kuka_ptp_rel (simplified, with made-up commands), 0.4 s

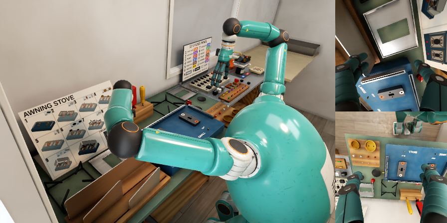R joints 22 137 52 114 -34 98 150, 310 -205 322, 0 0 -100, 0 100 0, 126, tips 0 -75 146, 12 74 147, -12 74 147. L joints 133 76 -93 100 -71 86 21, 527 230 132, 0 -1 -100, 87 -50 0, 103, tips 0 61 146, 12 -60 147, -12 -59 147. Torso joints 348. Base. Camera 6 748 752, 44 -71 -55, -83 -56 5

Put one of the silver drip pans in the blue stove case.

R: PTP_REL {A1 0.05, A2 -0.03, A3 0.01, A4 -0.03, A5 0.01, A6 0.06, A7 0.00}
L: PTP_REL {A1 -3.32, A2 1.47, A3 -3.93, A4 -4.78, A5 -2.03, A6 -4.37, A7 7.72}
L: GRIP(104.1)
